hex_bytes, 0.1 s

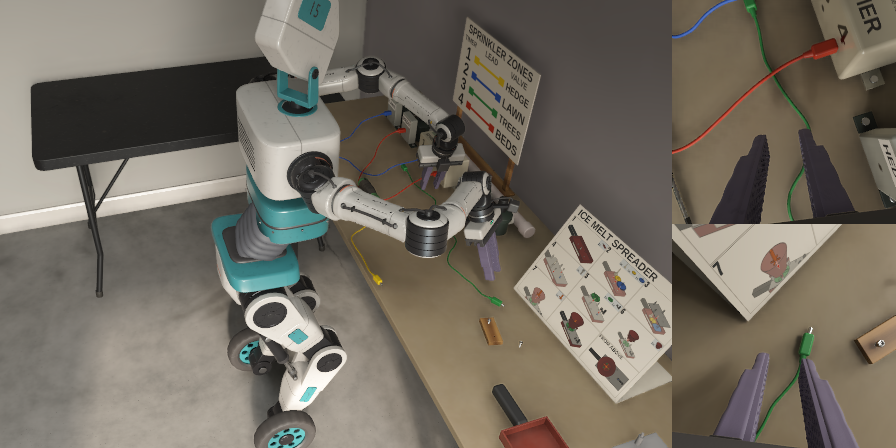R 455 1174 1268, 30 93 -19, -53 0 -85, 30. L 333 1175 1650, -6 95 31, 98 1 17, 30. Base. Camera 2070, 3 63 78, 100 -4 0

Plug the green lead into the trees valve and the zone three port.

83F8578657DD7EB873C467D27FD81682C812789C46800800800
